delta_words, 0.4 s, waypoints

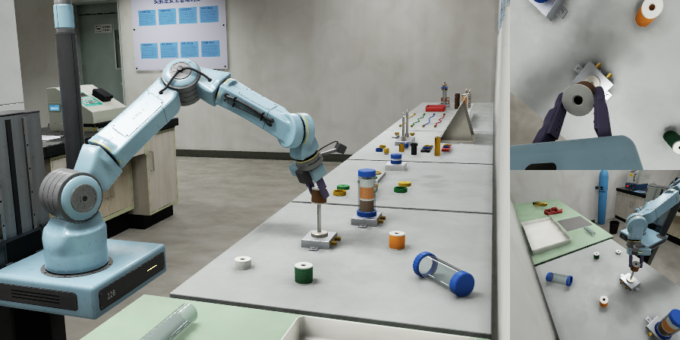R 167 356 1542, 38 89 25, 54 0 -84, 39. Camera 498, -1 18 98, 100 3 0

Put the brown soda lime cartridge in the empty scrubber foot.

R down 63 near 1 tipaway 0 close 4
